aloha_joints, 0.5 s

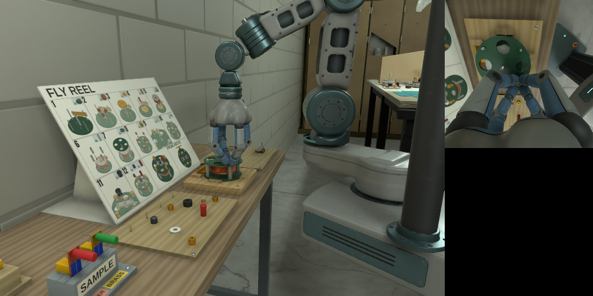R joints -1 -42 -11 136 0 54 -125, 404 164 74, 0 1 -100, -98 21 0, 6, tips 0 -12 157, 13 0 156, 0 13 157, -12 0 157. Torso joints 584. Base. Camera -233 713 317, 75 -62 -25, -64 -77 -1
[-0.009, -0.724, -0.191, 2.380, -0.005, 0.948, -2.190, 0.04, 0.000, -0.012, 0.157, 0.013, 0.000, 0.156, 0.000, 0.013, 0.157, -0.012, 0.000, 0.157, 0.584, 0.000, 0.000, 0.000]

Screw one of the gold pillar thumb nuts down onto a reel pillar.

[-0.099, -0.584, -0.219, 2.416, -0.005, 0.942, -1.799, 0.00, 0.000, 0.010, 0.142, -0.019, 0.000, 0.133, 0.000, -0.023, 0.131, 0.021, 0.000, 0.133, 0.583, 0.000, 0.000, 0.001]
